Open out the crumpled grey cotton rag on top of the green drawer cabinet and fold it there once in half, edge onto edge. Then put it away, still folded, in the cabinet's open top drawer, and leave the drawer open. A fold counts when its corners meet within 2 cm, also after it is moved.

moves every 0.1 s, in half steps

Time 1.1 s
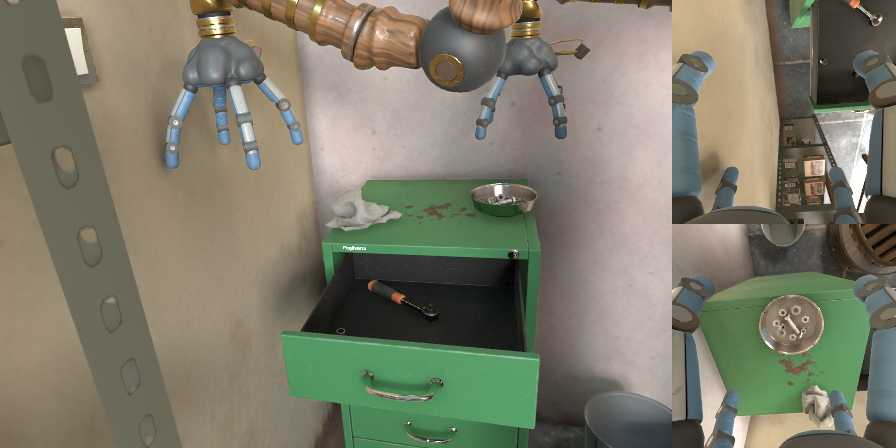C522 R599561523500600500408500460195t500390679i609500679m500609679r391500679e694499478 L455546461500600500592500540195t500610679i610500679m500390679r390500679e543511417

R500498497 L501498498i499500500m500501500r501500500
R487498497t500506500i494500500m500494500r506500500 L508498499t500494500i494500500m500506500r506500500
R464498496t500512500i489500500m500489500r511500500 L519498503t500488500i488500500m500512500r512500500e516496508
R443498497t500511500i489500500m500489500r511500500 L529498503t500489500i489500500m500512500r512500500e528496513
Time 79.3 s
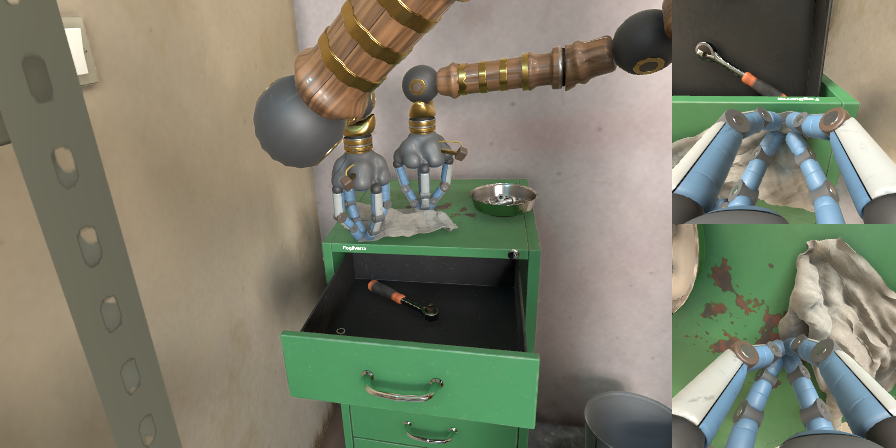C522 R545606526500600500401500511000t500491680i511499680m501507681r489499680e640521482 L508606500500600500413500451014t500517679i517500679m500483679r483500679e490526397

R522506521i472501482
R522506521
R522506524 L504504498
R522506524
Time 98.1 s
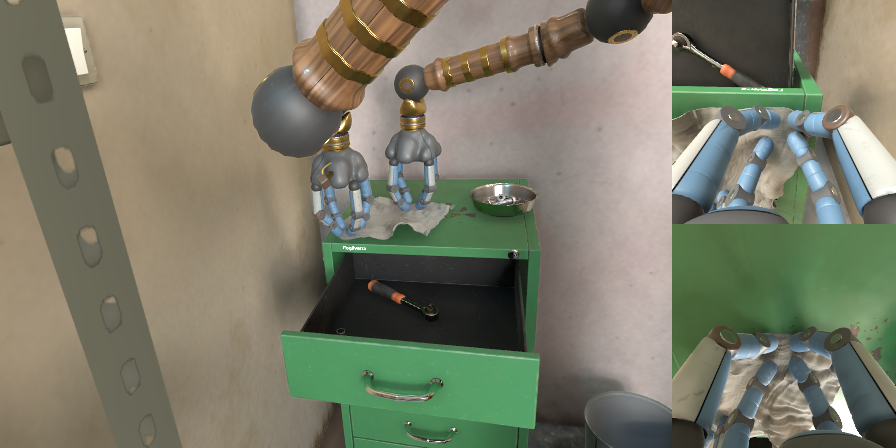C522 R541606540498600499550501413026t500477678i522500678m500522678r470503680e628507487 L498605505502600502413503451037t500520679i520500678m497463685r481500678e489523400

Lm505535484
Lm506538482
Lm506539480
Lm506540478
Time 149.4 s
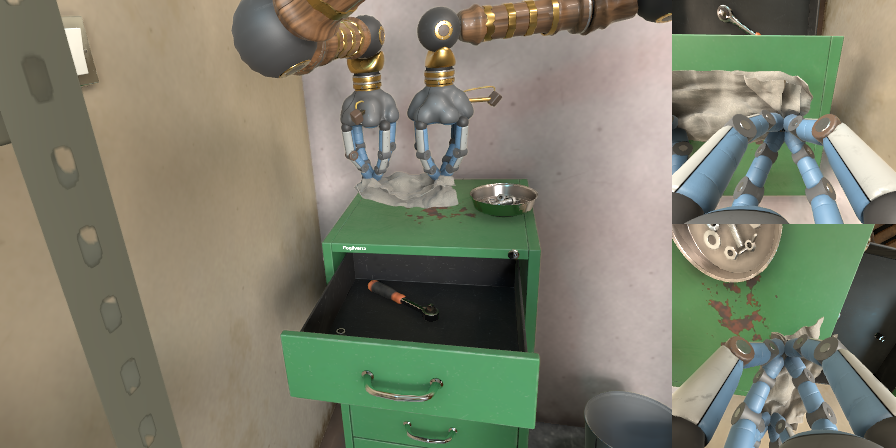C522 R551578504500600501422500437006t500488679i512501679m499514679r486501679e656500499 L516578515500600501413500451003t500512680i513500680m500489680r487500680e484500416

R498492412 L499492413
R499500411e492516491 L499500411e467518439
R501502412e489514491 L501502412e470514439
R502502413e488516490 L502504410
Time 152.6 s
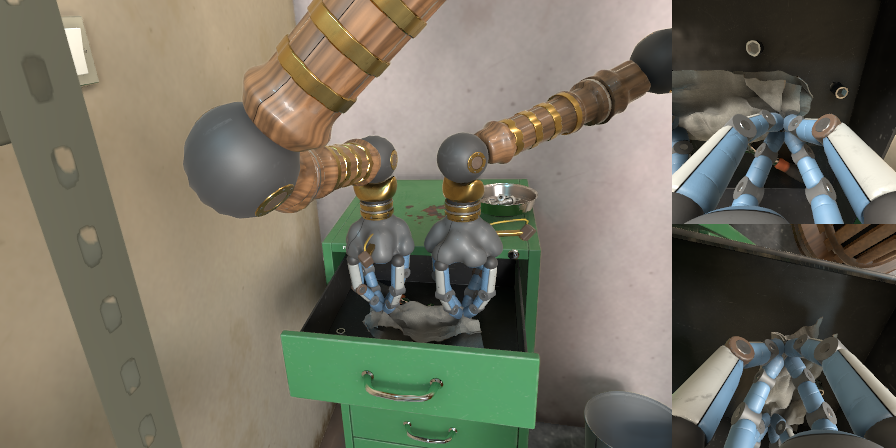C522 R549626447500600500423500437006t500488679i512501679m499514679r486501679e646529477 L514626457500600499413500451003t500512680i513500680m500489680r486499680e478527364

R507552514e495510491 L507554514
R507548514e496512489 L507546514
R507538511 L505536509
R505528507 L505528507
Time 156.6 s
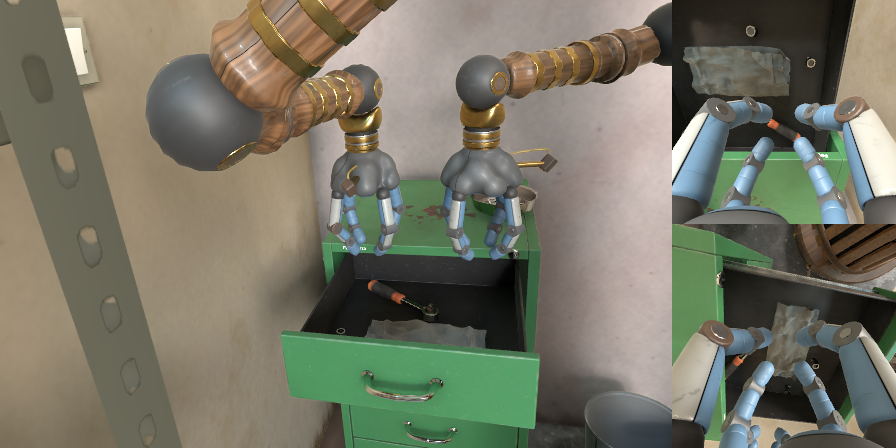C522 R558596451500600501422500437045t500468679i532500679m500532679r468500679e655519488 L509595465500600500413500451044t500532679i532500679m500468679r468500679e471516368

R510458501e503486513 L496456505500502500500
R506478499e501492506 L499476502
Re499496502
hold
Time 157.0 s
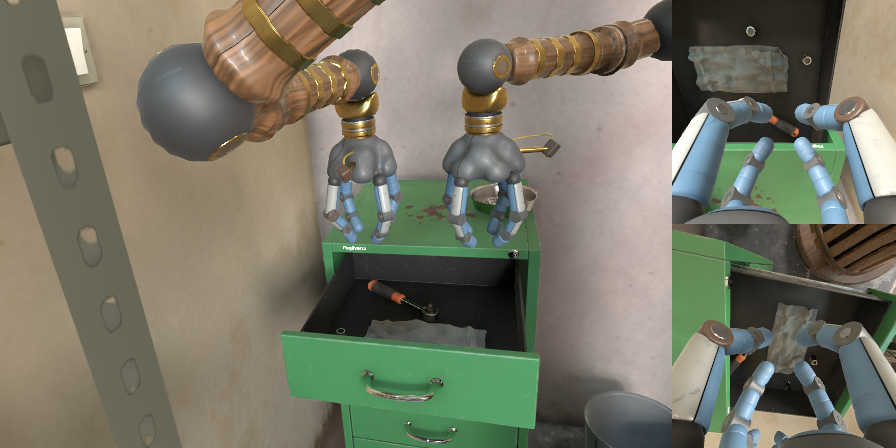C522 R559592451501600500422501437045t500468679i532500679m500532679r468500679e655517489 L508591465500600500412500452044t500532679i532500679m500468679r468500679e469514369

hold
L507522495500494500500t500498500i499500500m500501500r501500500
L509546489500486500500t500493500i494500500m500506500r506500500
L511564483500482500500t500488500i489500500m500512500r512500500
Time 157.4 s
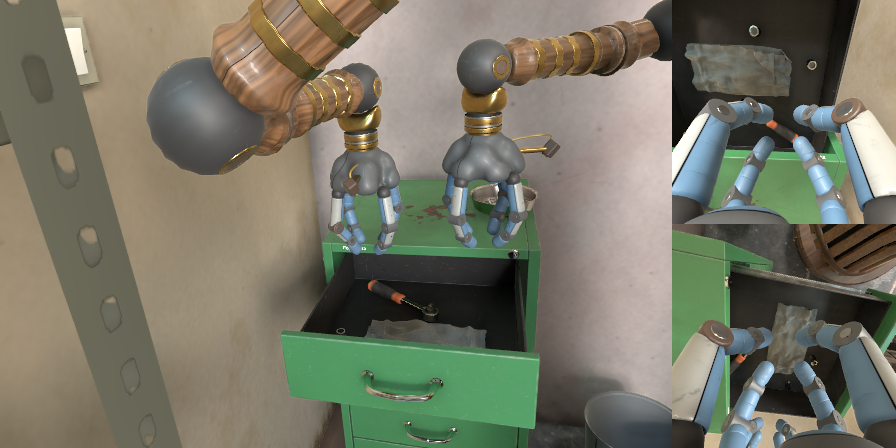C522 R559592451501600500422501437045t500468679i532500679m500532679r468500679e655517489 L509598464500600500416500446037t500528679i529500679m500470679r471500679e471517367

L514572480500480500500t500488500i488500500m500512500r512500500
L517576480500480500500t500494500i489500500m500511500r511500500e526538488
L514576480502480501500t500496500i494500500m500506500r506500500
R503498500 L511576481502482501500t500497499i497500498m500504498r504500498
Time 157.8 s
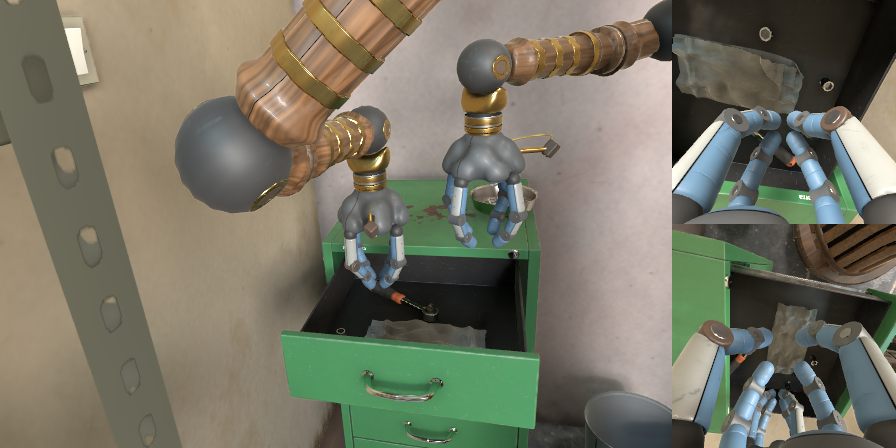C522 R559592451501600500422501437045t500468679i532500679m500532679r468500679e655517489 L512616460500600500425500434016t500518679i518500679m500482679r482500679e477526363

L511578481500486500500t500492496i492500495m500509495r509500495
L505574481500492500500t500499500i499500500m500501500r501500500
L498570483
L496554486
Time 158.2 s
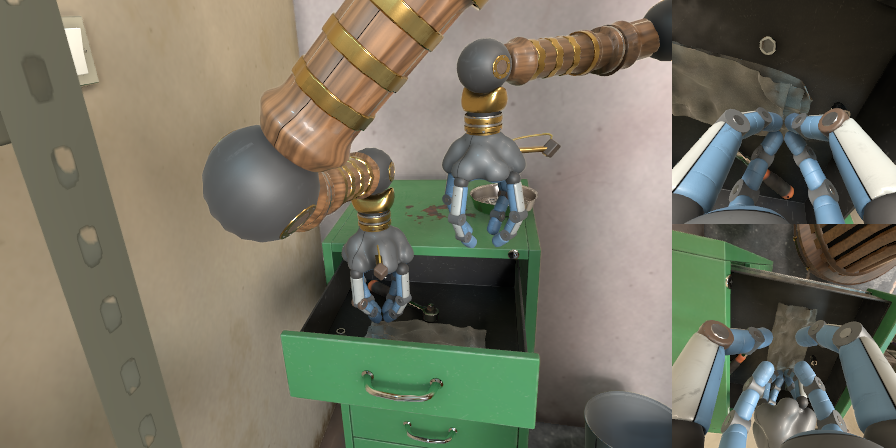C522 R559592451501600500422501437045t500468679i532500679m500532679r468500679e655517489 L512631456501600500429500430011t500515678i516500678m500485678r485500678e483533360

L496540489r498500501
L498530490t500501500
L498524490
L494522492
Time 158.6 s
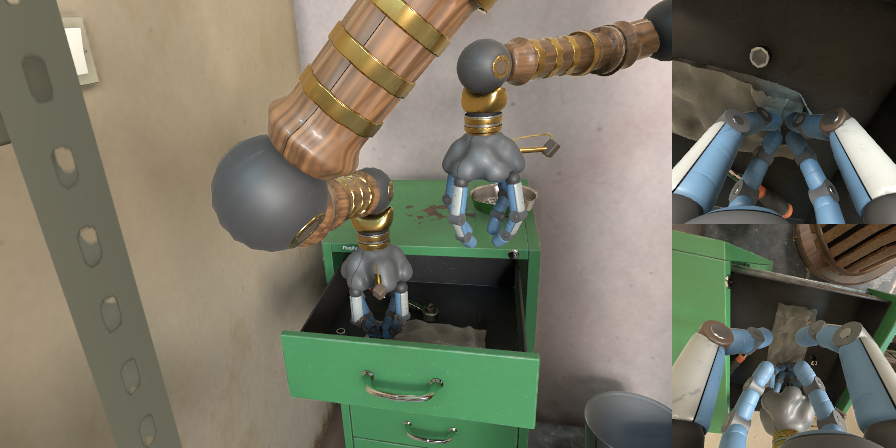C522 R559592451501600500422501437045t500468679i532500679m500532679r468500679e655517490 L511640454501600500429500430013t500517679i516500679m500484679r483500679e485535359

L495518493
L498510496
L501502498
Lm500499500
hold
Li501501500
hold
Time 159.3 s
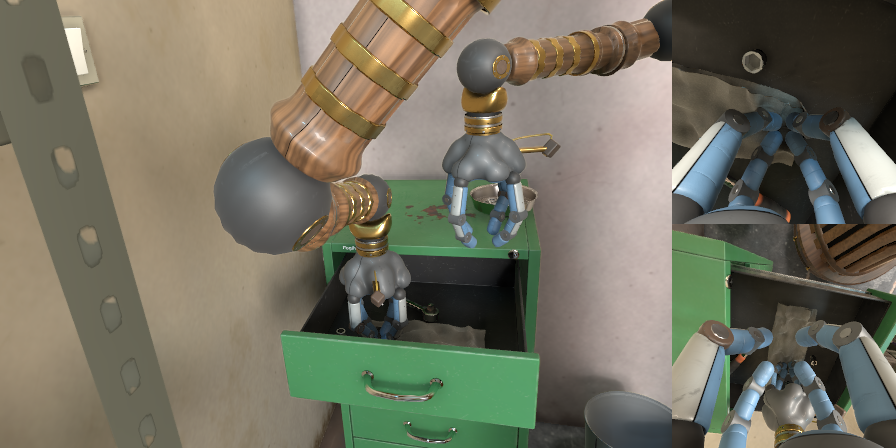C522 R559592451501600500422501437045t500468679i532500679m500532679r468500679e655517489 L510642453500600500429500430013t500517679i516500679m500484678r484500679e485535359

L501500498t500503500i504501500m499496500r496501500
Lt500504500m499494500r495501500
L503500500t500505501m499494501
L503500500t500504501i502500501r496500501
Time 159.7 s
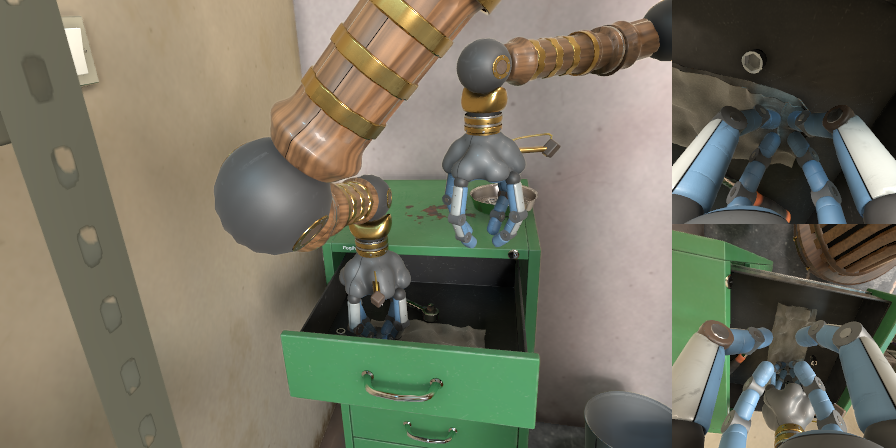C522 R559592451501600500422501437045t500468679i532500679m500532679r468500679e655517489 L510642454500600500429500430021t500520678i520501678m500479678r480501678e485535359

Lt500506501i504499501m500494501r493500501
L501502498t500507501m500494501r493500501
Lt500507501i504500500r493500501
hold
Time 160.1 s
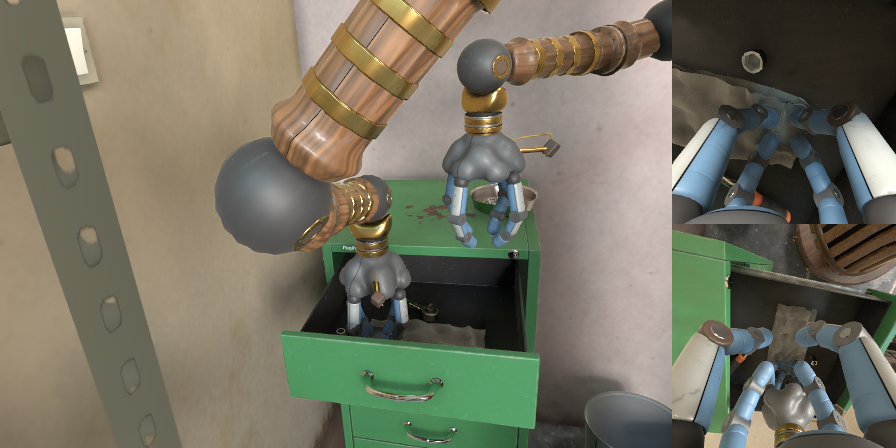C522 R559592451501600500422501437045t500468679i532500679m500532679r468500679e655517489 L510642454500600500429500430029t500524678i522500678m500475679r476501678e485535359

Lt500508501i507500500m500493500r492499501
Li507500500r492499501
L501502498t500508501i509500501m501492501r491499501
Lt500508501i509500501m501491501r490500501
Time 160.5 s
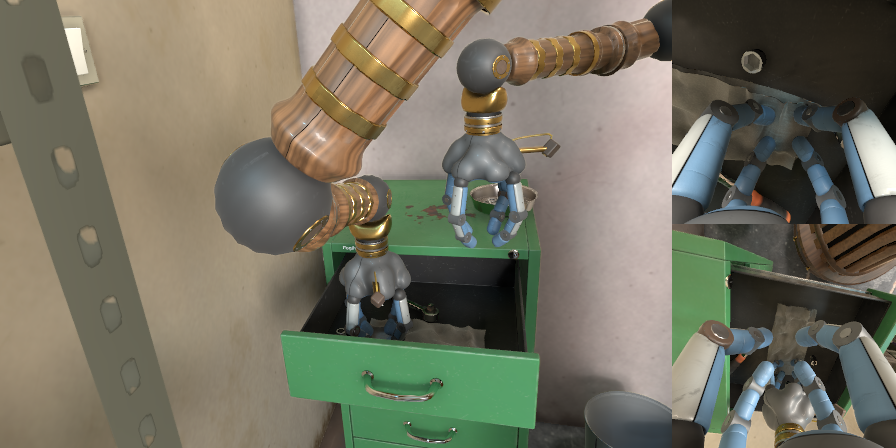C522 R559592451501600500422501437045t500468679i532500679m500532679r468500679e655517489 L510642454500600500429500430040t500530678i529500678m500470678r471500678e485536359

L503502500t500510501i511500501m501490501r488500502
Lt500510501i511500501m500489501r488500502
L503502497
Lt500499500i497500499m500502499r501499500
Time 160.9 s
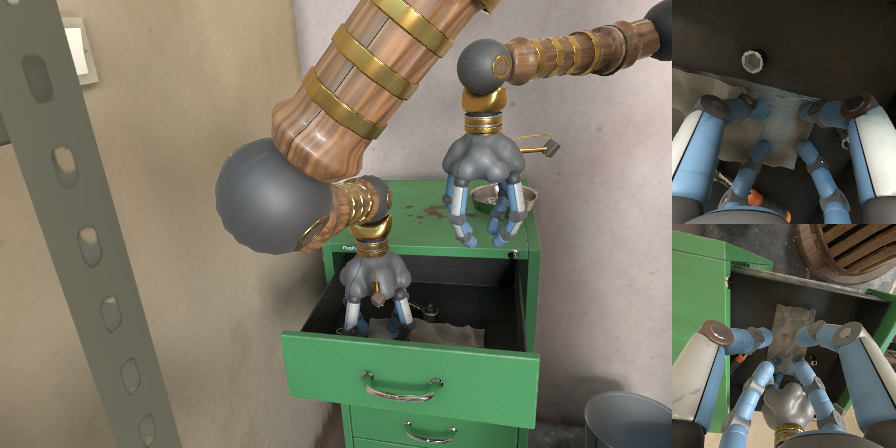C522 R559592451501600500422501437045t500468679i532500679m500532679r468500679e655517489 L510642453500600500429500430055t500537678i537500678m500462678r462500678e485536359

Lt500490497i486500495m500515495r514500495
Lt500484494i477500491m500523491r523500491
Lt500485494i479500491m500521491r521500491
Lt500492497i488500495m500512495r512500495
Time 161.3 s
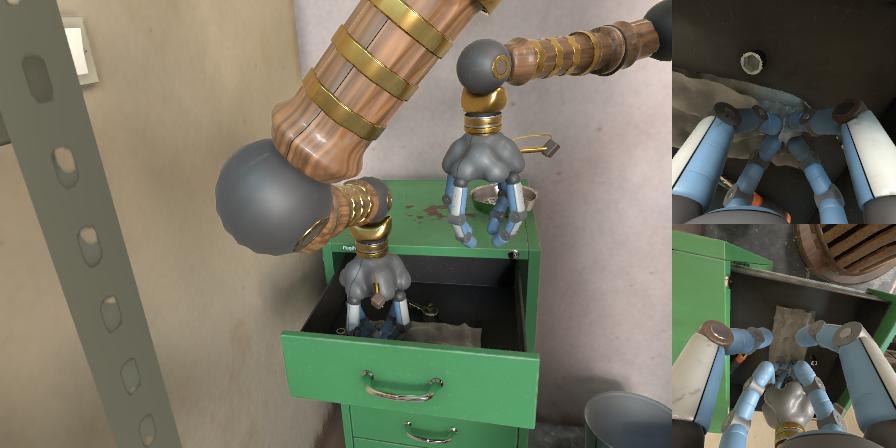C522 R559592451501600500422501437045t500468679i532500679m500532679r468500679e655517489 L510643453500600500429500430017t500521672i515500670m500484670r484500670e485536359

Lt500499501i498500501m500502501r501500501
Lt500503503i505500504m500495504r495500504
Lt500504503i507500505m500493505r492500505
Lt500504503i507500505m500493505r493500505
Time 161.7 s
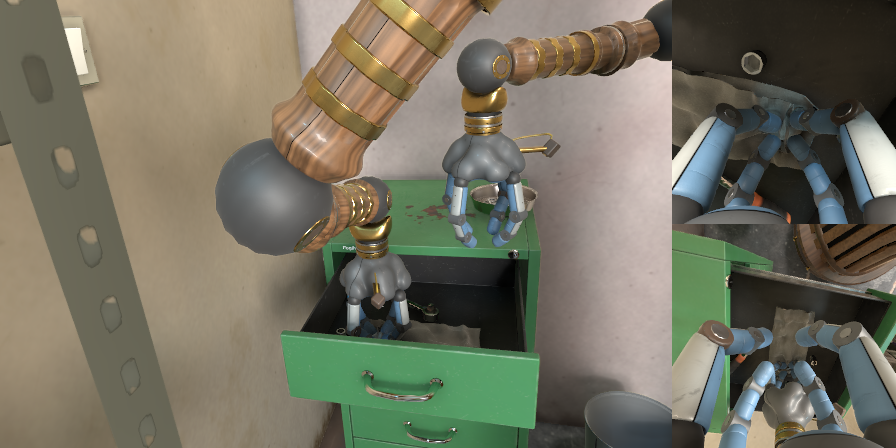C522 R559592451501600500422501437045t500468679i532500679m500532679r468500679e655517490 L510643453500600500429500430024t500524675i519500674m500480674r479500674e485536359

Li506500504m500494504r494500504
Lt500503502i505500503m500495503r496500503
hold
Lr497500501
L501498498i503500501m500497501
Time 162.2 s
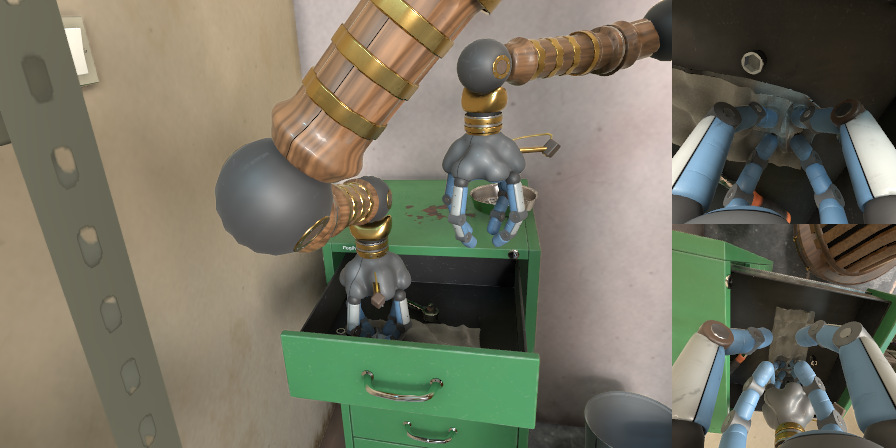C522 R559592451501600500422501437045t500468679i532500679m500532679r468500679e655517489 L510643453500600500429500430030t500526677i524500677m500476677r474500677e485536359

L501494498t500502501
L503492500t500502501i503500501m500497501r498500501
L503492500
L503488500500500503500i501500501
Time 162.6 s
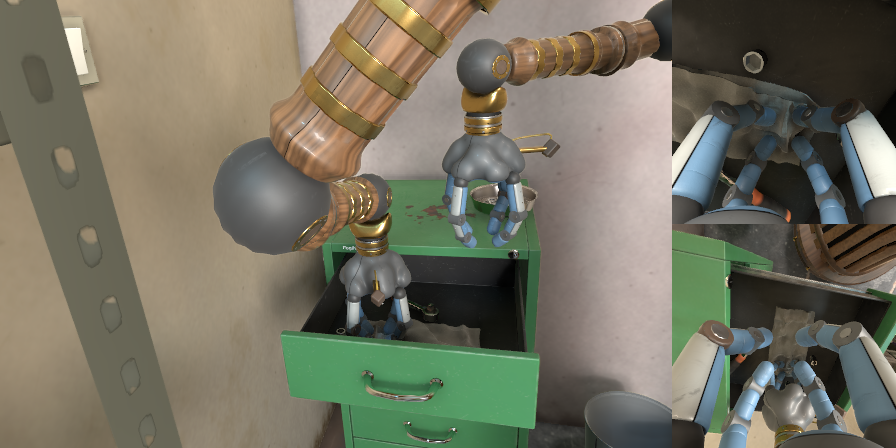C522 R559592451501600500422501437045t500468679i532500679m500532679r468500679e655517489 L510641453500600500429500430035t500528678i526500678m500473678r472500678e485535358

L503484500
L503476503t500503501i504500501m500496501r497500501
L502464504t500506501i507500501m500494501r494500501
L505456509
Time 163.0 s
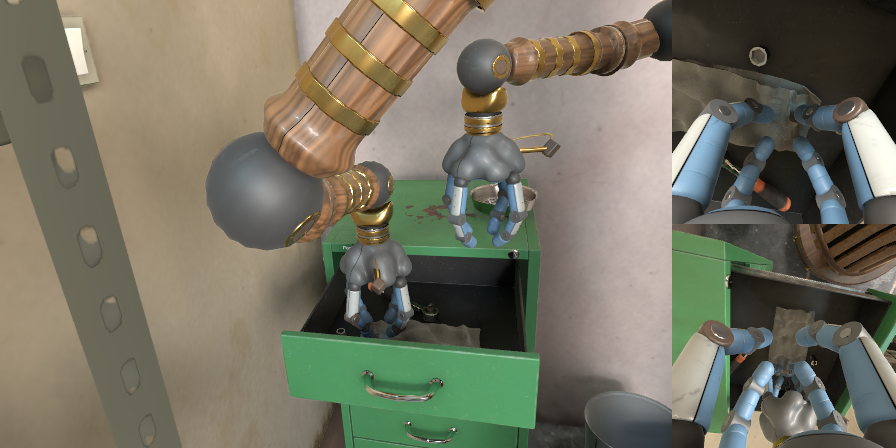C522 R559592451501600500422501437045t500468679i532500679m500532679r468500679e655517490 L510635454499600500429500430043t500532679i531500679m500469679r469500679e484534358

L508456515i504500500
L513460522
L514460524
L513462522
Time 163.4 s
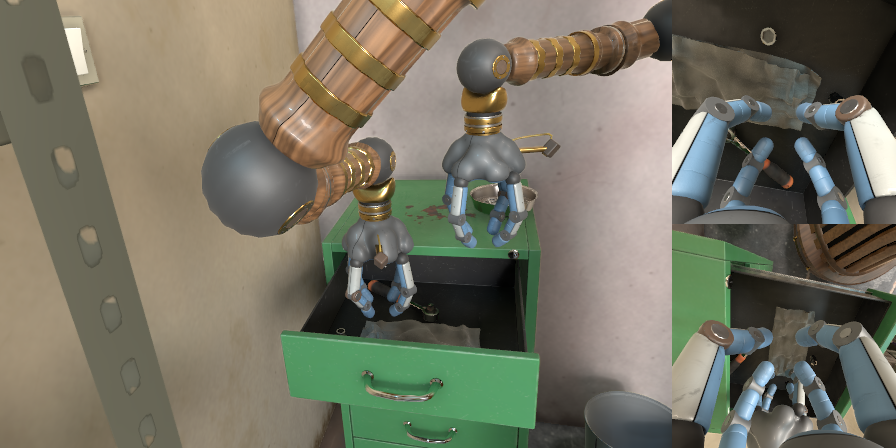C522 R559592451501600500422501437045t500468679i532500679m500532679r468500679e655517490 L513626459499600500429500430047t500534679i533500679m500467679r466500679e482532362

L512470517
L508478512
hold
hold
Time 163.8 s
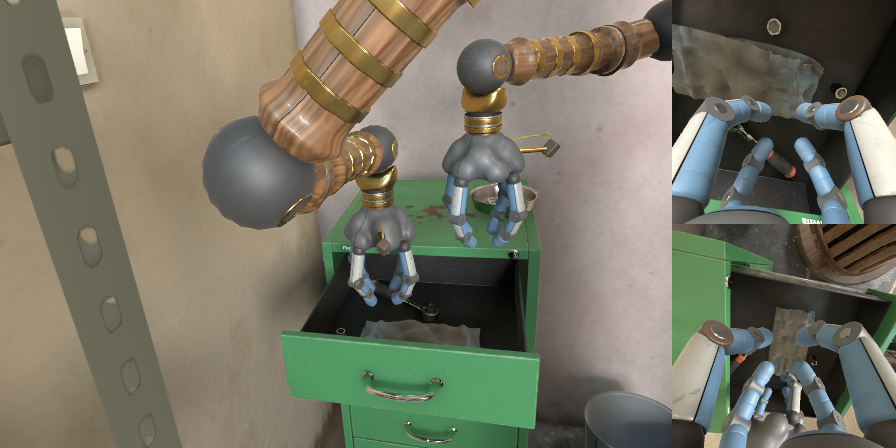C522 R559592451501600500422501437045t500468679i532500679m500532679r468500679e655517489 L514623461499600500429499430047t500534679i534500679m500467679r466500679e482531364

hold
R497522495500502500500 L501500498500502500500t500495500i495500500m500505500r506500500
R489548491499504502500 L501502496
R485566487500506503500 L501504493500502500500t500494500i495500500m500505500r506500500
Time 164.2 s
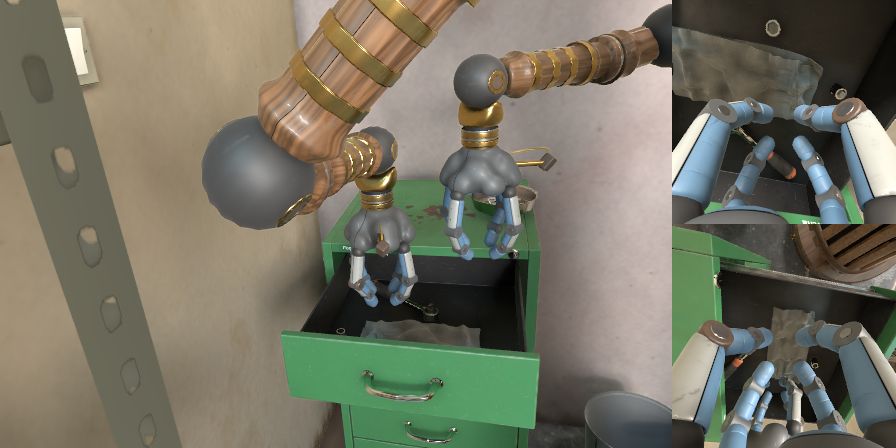C522 R557599450500600500421500439045t500468679i532500679m500532679r468500679e654520488 L514623461499600500428500431039t500529679i530500679m500471679r471500679e482531364

R480574486502506501500 L501506493t500495500i495500500m500505500r505500499
R482578485500506500500 L499506492500504500500t500498499i497500499m500503499r504500498
R480578486500506503500e479528472 L499508492t500493497i490500496m500511496r511500495
R482578485500506503500e479526472 L501510490500502500500t500498499i498500499m500502499r502500499
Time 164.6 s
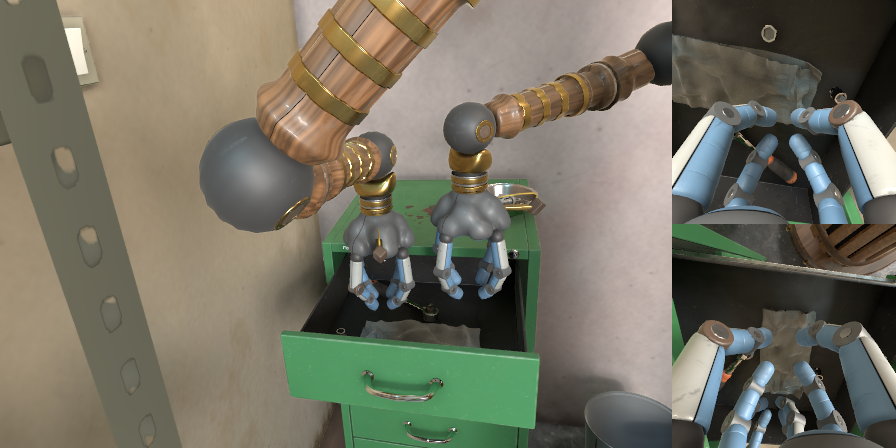C522 R552617447500600500418500442045t500468679i532500679m500532679r468500679e649527481 L513625459500600500426500432026t500523677i523500677m500478677r479500676e482531363

R483578489500506503500e477526468 L499514489t500494498i492500497m500508497r507500497
R485578487 L496522486t500491496i488500494m500512494r512500494
R486574491 L496530483t500503501i503500502m500497502r496500502
R491562492 L498530483t500506503r492500504
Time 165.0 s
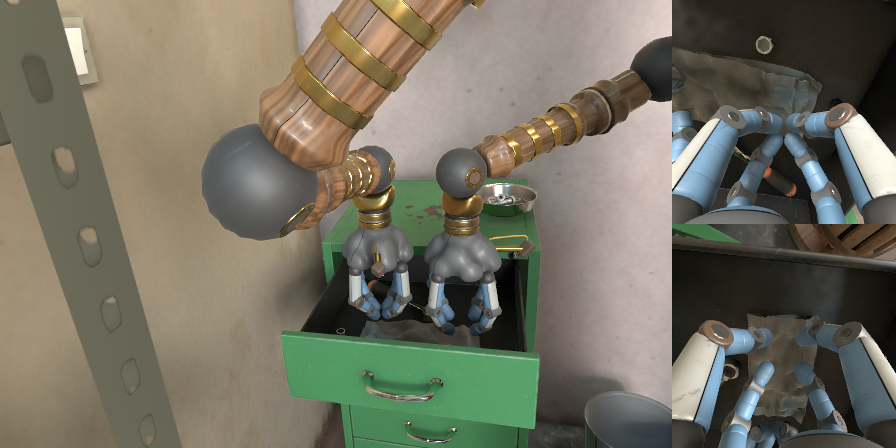C522 R548634445500600499417500444044t500468679i532500679m500532679r468500679e644532474 L512631456500600500426500433018t500520676i518500675m500482676r482500675e482532361

R495548493 L500524487i509500505
R500536497502500501500 L497526487
R501528498 L495528488
R501520498 L496526489
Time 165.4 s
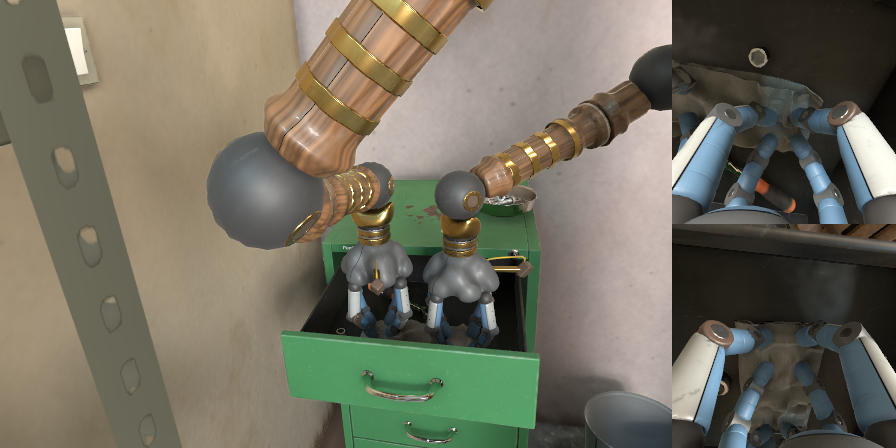C522 R548642445500600500417500444044t500468679i532500679m500532679r468500679e642535470 L511637454500600500426500433029t500525679i524500679m500476679r475500678e484534359

R501510498 L496522492
R503504500 L497522495
L498520496
Rm500501500
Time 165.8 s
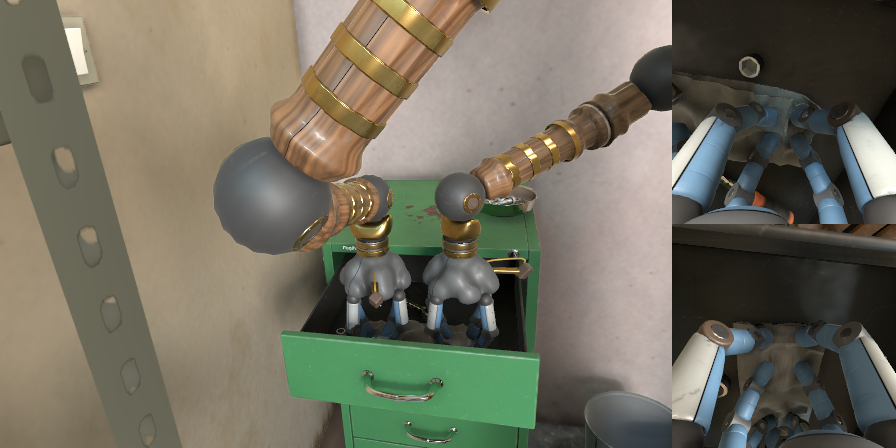C522 R547642445500600500417500444044t500468679i532500679m500532679r468500679e642535469 L510642453500600500426500433029t500524679i524500679m500476679r475500678e485535358

Rr499500500
hold
Rt500499500
Rt500499501 Lt500504500i504500500m500496500r497500500
L501500498t500511500i511500500m500489500r490500500
Rr499500501 L500500500t500517500i517500500m500483500r483500500
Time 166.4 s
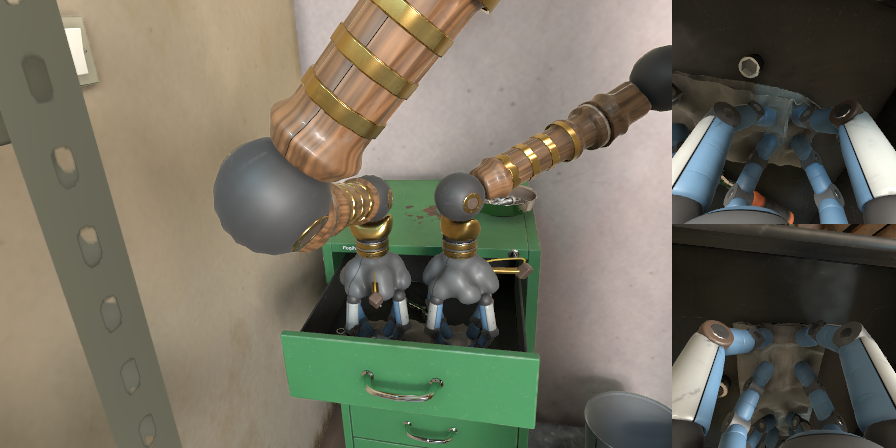C522 R547642445500600500417500444044t500468679i532500678m500532679r468500678e642535469 L510642453500600500426500433035t500528678i527500678m500473678r473500678e485535358

Rt500498501i500500501 L497500500t500516500i517500500m499483500r483500501
L497500500t500512500i513500500m499486500r486500501
L497500500t500507501i509500501
L496500502t500498500i495500499m500505499r504500499
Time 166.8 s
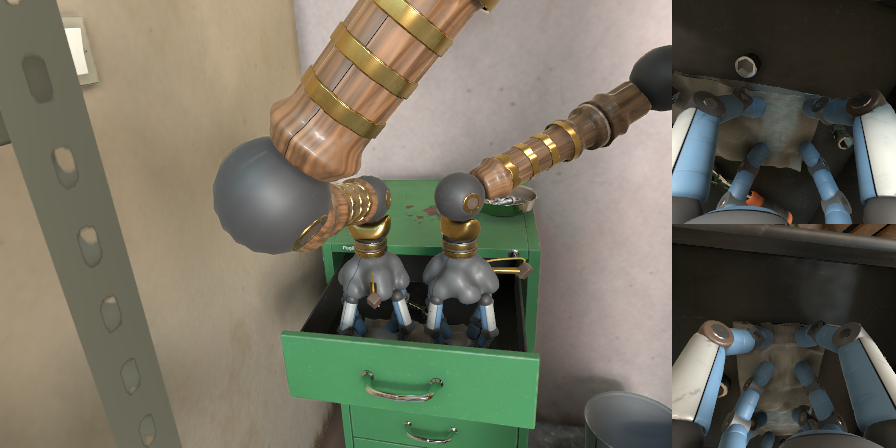C522 R547642445500600500417500444044t500468679i532500679m500532679r468500679e642535469 L509642453500600500426500433067t500543678i543500678m500456678r459500678e485535358

L496500502t500488497i482500495m500518495r516500495
Ri501500501 L496500502t500482494i474500491m500527491r525500491
Rt500498501 L497500500
L497498500t500491497i487500495m500513495r512500495
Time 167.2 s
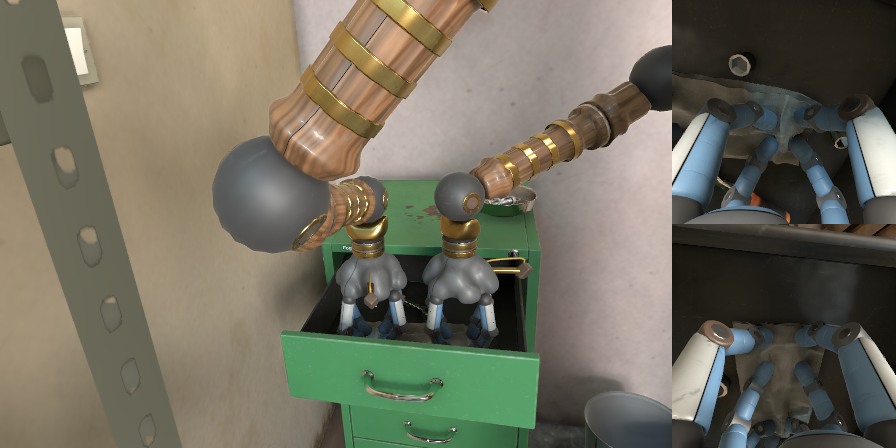C522 R547642445500600500417500444044t500468679i532500679m500532679r468500679e642535469 L508643453500600500426500433029t500527673i521500671m500479671r479500671e485535359

Ri502500501 L497498500t500498501i498500501m500502501r502500501
L497498500t500502503i505500504m500495504r495500504
Lt500504503i508500505m500492505r492500505
L500498500t500504503i507500505m500493505r493500505
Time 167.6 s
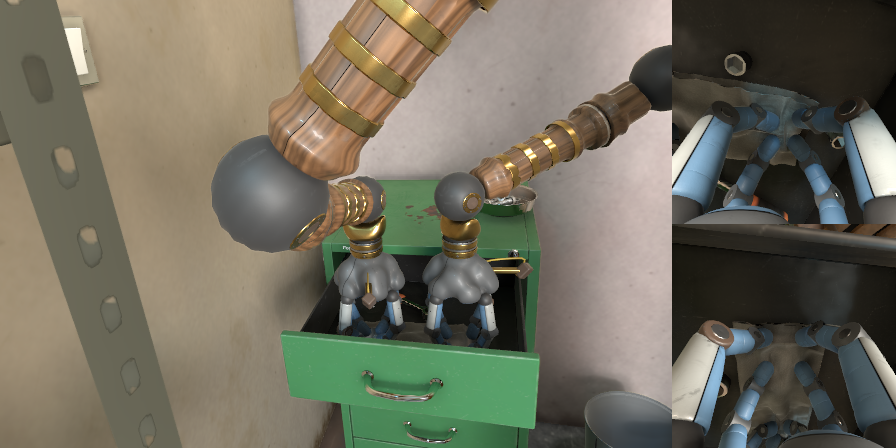C522 R547642445500600500417500444044t500468679i532500679m500532679r468500679e642535469 L507643453500600500426500433029t500527675i522500673m500478673r478500673e485535359

Rt500497500 Li506500504m500494504r494500504
Lt500503502m500496503r496500503
Lr497500502
Rt500499501 Li502500501m500498501
Lt500502501i502500501m500498501r498500501
Rt500502500i496500499m500496499r504500499 Lt500502501i503500501m500497501r497500501
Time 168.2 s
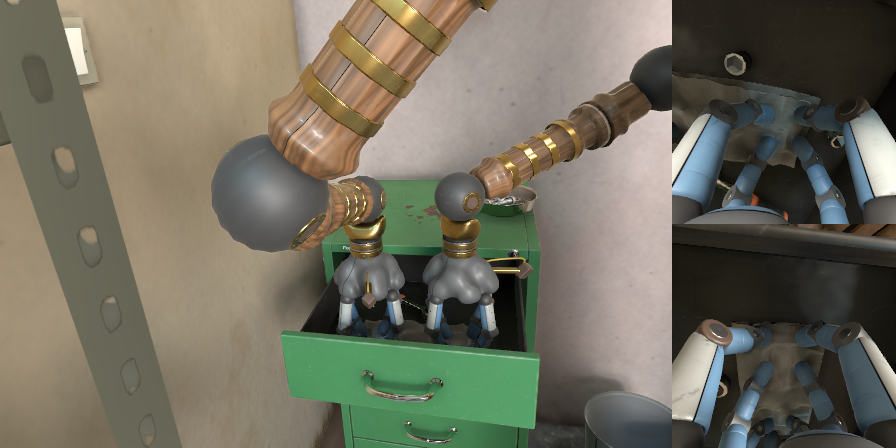C522 R547642445500600500417500444046t500467679i532500679m500532679r468500679e642535469 L507642454500600500426500433038t500530677i528500677m500472677r473500677e485535359

Rt500505498i491500497m500491497r509500497 L500498500t500506501i507500501m500493501r493500501
Rt500505498 L500498500501502498500t500510501i511500501m500488501r488500501
R501504498t500503499i495500498m500496498r505500498 L500498500t500510501i511500501m500488501r488500501
Rt500500501i499500500m500500501r501500500 L498496499500500500500t500508501i509500501m500490501r490500501
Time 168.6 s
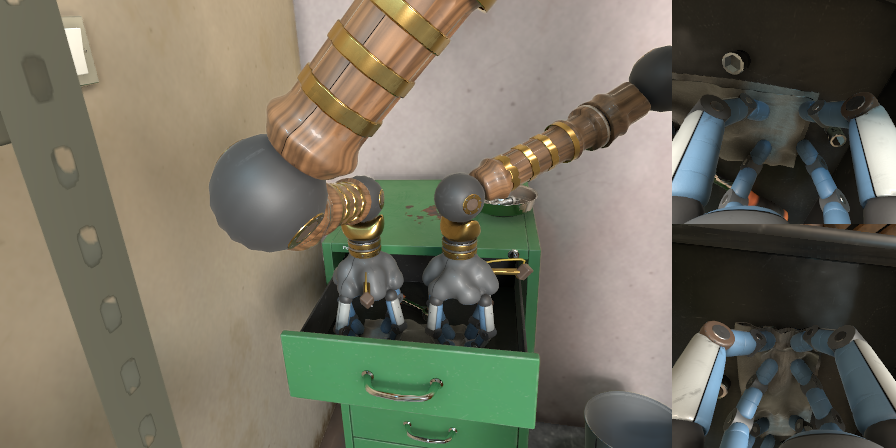C522 R547643445500600500417500444033t500472677i524500676m500525676r476500676e642536469 L507642454501600500426501433057t500538678i538500678m500461678r462500678e484535358

Rt500498501i502500501m500502501r498500501 L500492497t500506501i507500501m500493501r495500501
L501488498t500505501m500498500
Rt500498501i502500501r498500501 L503488500t500501500i501500500
Rm500502501 L505478504i498500500m500502500r502500500
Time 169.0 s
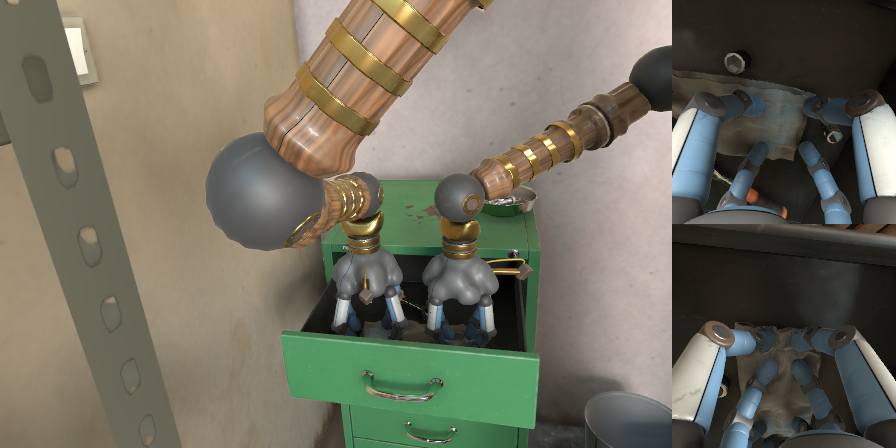C522 R547643445500600500417500444035t500472677i525500677m500527677r474500677e642535469 L507640454500600500426500433066t500543679i543500679m500458679r458500679e484534358

Ri502500501r498500501 L506464508t500494499i492500498m500507498r507500498
Rt500498501 L510454513t500498500i499500500m500501500r501500500
Ri502500501 L513450519t500497499i495500498m500505498r505500498
Rr498500501 L512448523t500502501i503500501m500497501r497500501e485484527
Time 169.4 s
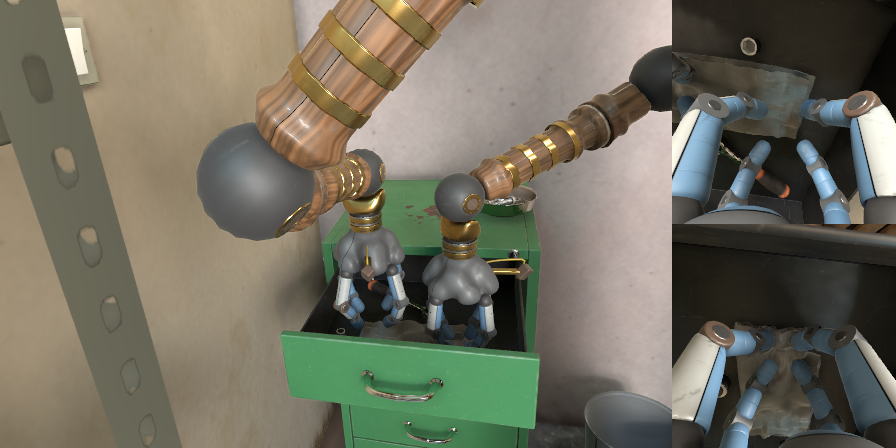C522 R547642445500600500417500444036t500472677i525500677m500527678r474500677e642535469 L508630457500600500426501433058t500540678i538500678m500462678r463500678e482532360

Rm500502501e495496503 L509448526r497500501
Ri502500501 L509454523
Rt500497502 L510462519
Ri502500501 L507476511
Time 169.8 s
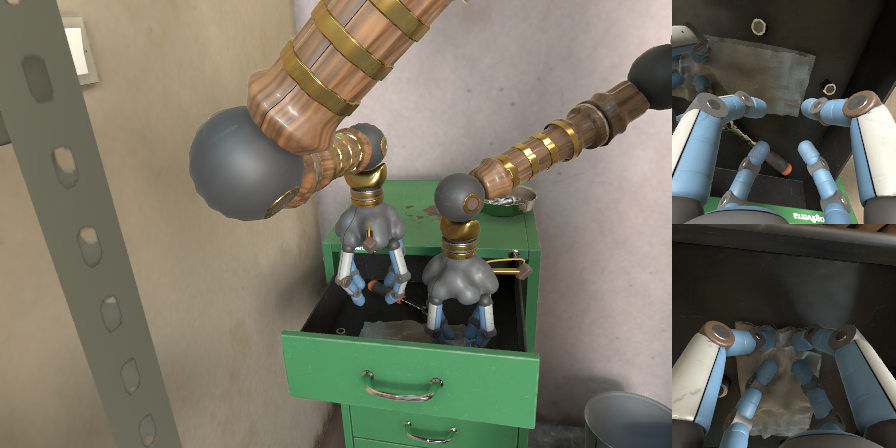C522 R547642445500600500417500444037t500471677i526500677m500528678r473500678e642535470 L510621462500600500426500433063t500541679i541500679m500459679r459500679e479529364

hold
Rt500498501 L503498500
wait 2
R504496498 L501494498
R504488498 L501488498
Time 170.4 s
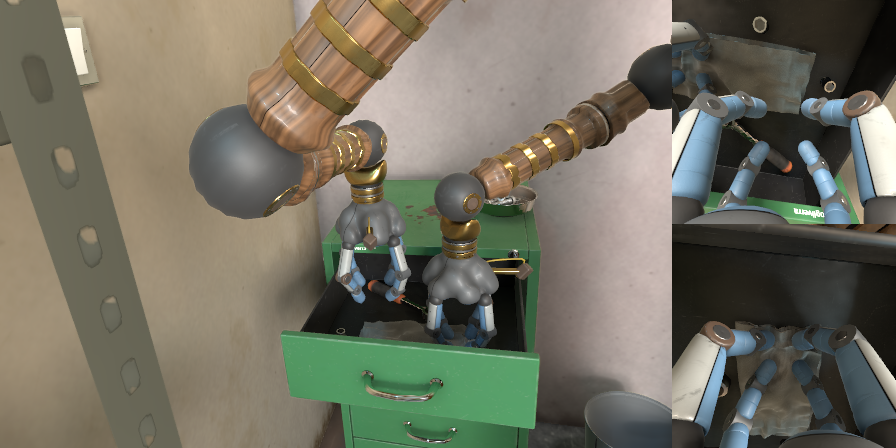C522 R547642445500600500417500444037t500471678i526500678m500528678r473500678e642535470 L510620462500600500426500433063t500541679i541500679m500459679r459500679e479528365

R503484500 L501484498
R503480500 L503484500
R503474500 L502482501
R504464501t500498501i505500501m500503501r495500501 L502476501
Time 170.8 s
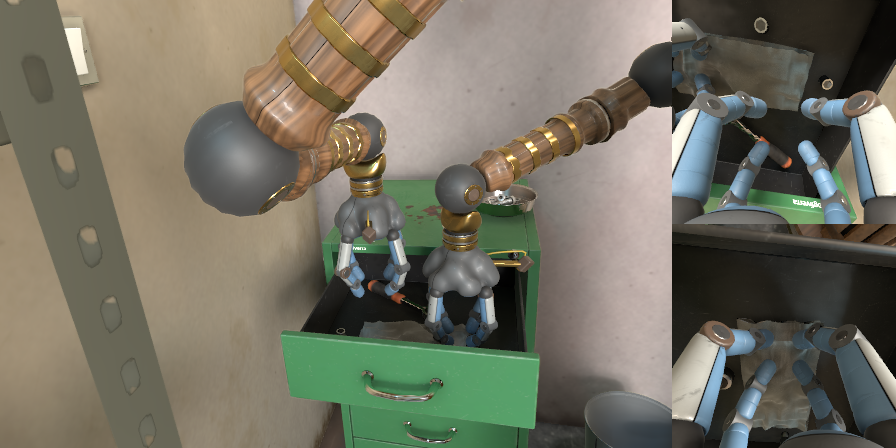C522 R547639445500600500417500444039t500470678i527500678m500529678r472500678e643534471 L510617463500600500426500433063t500541679i541500679m500459679r459500679e478527365

R506446502 L500462503
R506426502m500503500 L499450504
R510414506e512470533 L499442507
R516408508e513466537 L499438507
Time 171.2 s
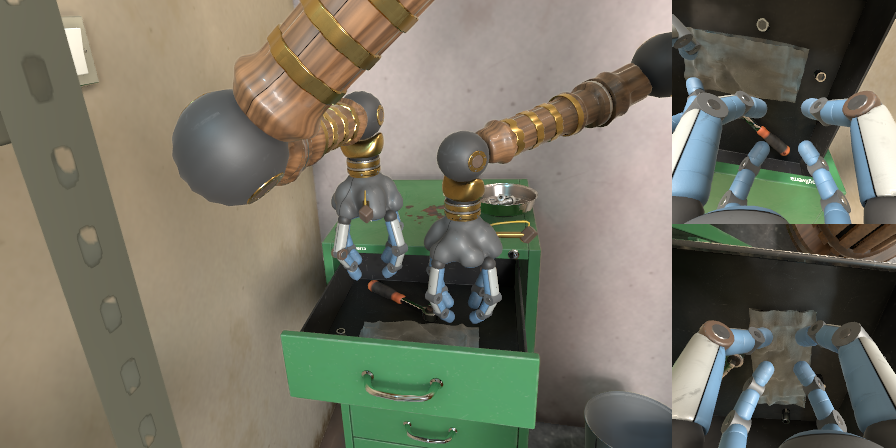C522 R549623446499600500417499444044t500468679i532500679m500532679r468500679e646530477 L509606464500600500426501433063t500541679i541500679m500459679r459500679e476524365

R524406515e522468536 L498440509
R531406518e527470536 L499446510
R536408519e529468534 L499448510
R534410518e527468530 L499448510
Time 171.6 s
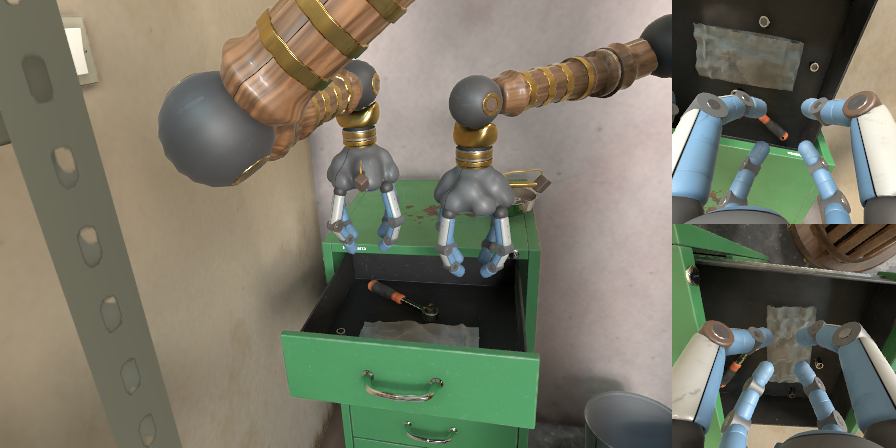C522 R555602450499600500417499444045t500468679i532500679m500532679r467500679e653523485 L509594466500600500426501433063t500541679i541500679m500459679r459500679e473520368

R531418516e522470526 L498452509
R528430513e518472523 L499458507
R522448511 L501470506
R515466507 L500480503
